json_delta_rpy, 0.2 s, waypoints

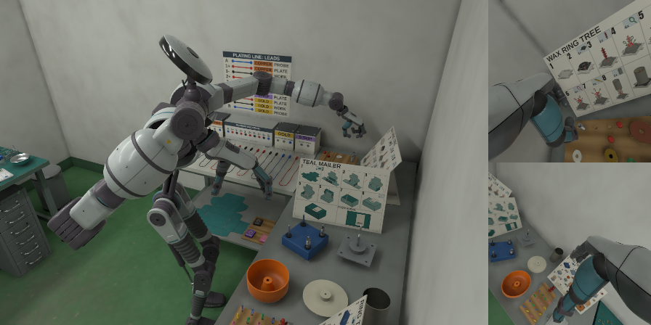R 348 -579 574, 1 0 -100, 100 0 1, 119, tips 21 -14 152, 30 130 154, 6 130 155. L 878 550 190, 0 -1 -100, -100 -3 0, 13, tips 24 -35 133, 26 -82 135, 9 -54 93. Base. Camera 460 -1360 1127, -11 86 -51, 99 11 -3

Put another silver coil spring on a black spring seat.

{"right": {"position": {"x": 0.0, "y": 0.1, "z": 0.0}, "thumb": {"thumb_x": -0.1, "thumb_y": 0.1, "thumb_z": 0.0}, "index": {"index_x": 0.0, "index_y": -0.1, "index_z": 0.0}, "middle": {"middle_x": 0.0, "middle_y": -0.1, "middle_z": 0.0}}, "left": {"position": {"x": 8.9, "y": 24.2, "z": -51.0}, "rotation": {"roll": 0.7, "pitch": -0.1, "yaw": 1.5}, "index": {"index_x": -0.2, "index_y": 0.0, "index_z": -0.1}, "middle": {"middle_x": 0.0, "middle_y": 0.0, "middle_z": 0.1}}}
